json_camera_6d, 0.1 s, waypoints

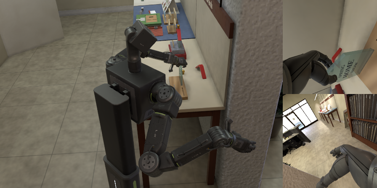R 456 197 1327, 38 -8 92, 82 49 -30, 81, tips 13 -10 103, 18 89 104, 3 90 105, -11 90 102, -24 88 86. L 297 -209 2229, 4 18 98, -100 7 2, 23, tips 13 -20 104, 20 -55 105, 6 -57 105, -9 -34 55, -18 -32 50. Base. Camera 1246, -7 -83 -55
{"right": {"position": [0.456, 0.197, 1.327], "rotation": [0.424, -0.871, -0.249, 0.822, 0.485, -0.298], "gripper": 0.081, "thumb": [0.013, -0.010, 0.103], "index": [0.018, 0.089, 0.104], "middle": [0.003, 0.090, 0.105], "ring": [-0.011, 0.090, 0.102], "little": [-0.024, 0.088, 0.086]}, "left": {"position": [0.297, -0.209, 2.229], "rotation": [0.060, 0.982, -0.177, -0.998, 0.065, 0.025], "gripper": 0.023, "thumb": [0.013, -0.020, 0.104], "index": [0.020, -0.055, 0.105], "middle": [0.006, -0.057, 0.105], "ring": [-0.009, -0.034, 0.055], "little": [-0.018, -0.032, 0.050]}, "base": [0.000, 0.000, 0.000]}

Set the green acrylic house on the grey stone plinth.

{"right": {"position": [0.456, 0.197, 1.327], "rotation": [0.423, -0.871, -0.250, 0.822, 0.485, -0.299], "gripper": 0.081, "thumb": [0.013, -0.010, 0.103], "index": [0.018, 0.089, 0.104], "middle": [0.003, 0.090, 0.105], "ring": [-0.011, 0.090, 0.102], "little": [-0.024, 0.088, 0.086]}, "left": {"position": [0.297, -0.209, 2.233], "rotation": [0.059, 0.982, -0.178, -0.998, 0.064, 0.026], "gripper": 0.012, "thumb": [0.013, -0.026, 0.104], "index": [0.020, -0.048, 0.105], "middle": [0.006, -0.049, 0.105], "ring": [-0.009, -0.034, 0.055], "little": [-0.018, -0.032, 0.050]}, "base": [0.000, 0.000, 0.000]}
